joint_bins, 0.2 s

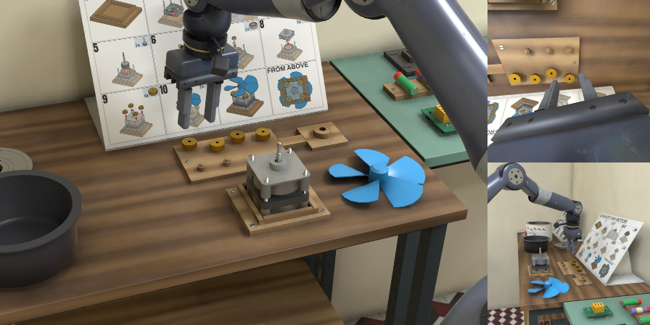R joints 9 60 45 5 72 7, 688 -80 81, 7 8 -99, 30 95 10, 40. Torso joints 460. Base. Camera -61 797 772, 49 -66 -56, -80 -60 1

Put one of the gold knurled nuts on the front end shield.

124 149 100 115 141 88 94 128 128 128 128
